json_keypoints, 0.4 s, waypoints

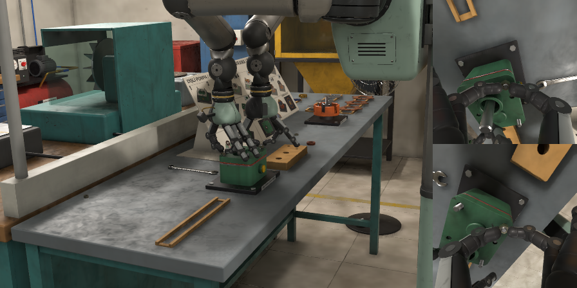R 395 -99 96, 0 0 -100, -85 -53 0, 8, tips 0 -14 129, 23 97 133, 0 11 129, -23 96 135. L 465 0 95, 1 0 -100, 93 -36 1, 8, tips 0 14 128, 23 -101 131, 0 -11 129, -23 -100 131. Base. Camera -183 1358 511, 43 -87 -25, -90 -44 -4
{"right": {"points": [394.4, -99.1, 216.2, 406.6, -92.0, 96.3, 383.4, -106.7, 96.2], "thumb": [0.0, -14.3, 128.7], "index": [23.0, 97.3, 133.3], "middle": [0.0, 10.9, 129.2], "ring": [-23.0, 95.8, 134.9]}, "left": {"points": [464.2, -0.1, 215.3, 478.3, -4.9, 95.4, 452.2, 5.1, 95.2], "thumb": [0.0, 14.5, 128.2], "index": [23.0, -101.2, 130.5], "middle": [0.0, -11.2, 129.4], "ring": [-23.0, -100.3, 131.4]}, "base": [0.0, 0.0, 0.000]}

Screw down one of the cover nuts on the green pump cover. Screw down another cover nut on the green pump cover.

{"right": {"points": [394.2, -98.0, 215.4, 404.6, -101.2, 95.5, 385.1, -96.8, 95.4], "thumb": [0.0, -7.7, 125.3], "index": [23.0, 90.5, 138.1], "middle": [0.0, 3.2, 125.8], "ring": [-23.0, 91.6, 137.3]}, "left": {"points": [464.4, 0.9, 215.2, 469.9, -8.1, 95.3, 461.8, 10.1, 95.2], "thumb": [0.0, 3.3, 121.8], "index": [23.0, -90.2, 139.3], "middle": [0.0, 5.1, 120.1], "ring": [-23.0, -90.3, 138.8]}, "base": [0.0, 0.1, 0.000]}
